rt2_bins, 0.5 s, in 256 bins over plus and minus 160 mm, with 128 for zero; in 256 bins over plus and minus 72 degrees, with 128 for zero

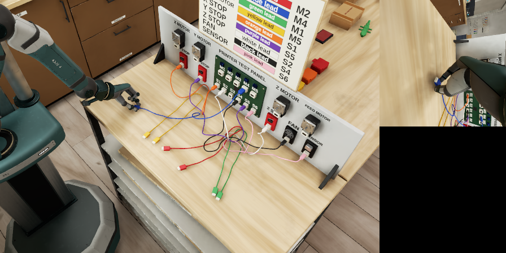R 167 478 14, 52 28 -81, -46 89 1, 4, tips 15 34 125, 15 62 126, 6 44 74. Base. Camera 961 24 1009, -45 42 -78, 69 72 -1

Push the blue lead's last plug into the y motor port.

0 128 128 128 128 128 128 255 128 136 126 129 120 126 128 128 124 128 128 128
